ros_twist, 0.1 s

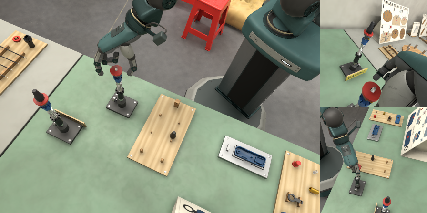R 646 -173 198, 17 20 -96, 79 -62 1, 40, tips 18 11 121, 14 88 125, 6 44 68. Camera 831 161 718, -35 -30 -89, -75 66 7

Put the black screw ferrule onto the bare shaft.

twist: {linear: {x: 0.000, y: 0.000, z: 0.000}, angular: {x: 0.00, y: 0.00, z: 0.00}}
gripper: {position: 0.069}
thumb: {thumb_x: 0.008, thumb_y: -0.009, thumb_z: -0.001}
index: {index_x: 0.000, index_y: 0.000, index_z: 0.000}
middle: {middle_x: 0.000, middle_y: -0.001, middle_z: 0.016}
